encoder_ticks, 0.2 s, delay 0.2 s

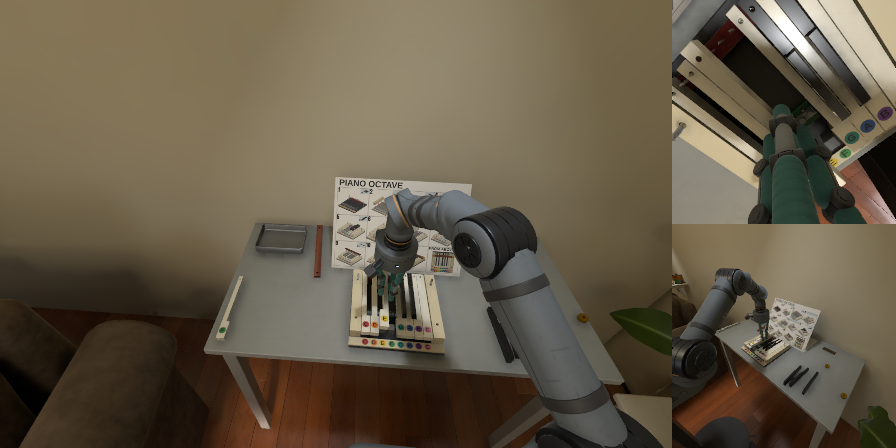R joints 62 -89 53 71 -18 66 9, 547 74 85, 0 0 -100, -1 -100 0, 21. Torso joints 736. Base. Camera 23 176 797, 74 6 -67, 8 -100 0
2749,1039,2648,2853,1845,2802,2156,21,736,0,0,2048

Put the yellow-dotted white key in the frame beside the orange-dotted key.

2720,1044,2652,2849,1796,2823,2192,14,736,0,0,2048
